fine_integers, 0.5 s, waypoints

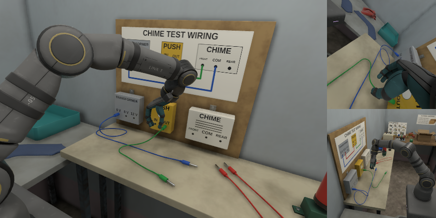R 491 -128 989, -1 -10 -99, 19 98 -10, 25, tips 13 20 104, 18 58 105, 3 58 105. Base. Camera -10 -356 1243, 88 35 -33, 40 -91 9
49121,-12843,98917,-3017,-31191,1640,2541,1301,2029,10414,1768,5824,10524,318,5836,10546,0,0,0

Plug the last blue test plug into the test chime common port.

49065,-12819,98864,-2988,-31145,1606,2558,1296,2003,10392,1792,5852,10588,322,5828,10549,1279,-5351,-43
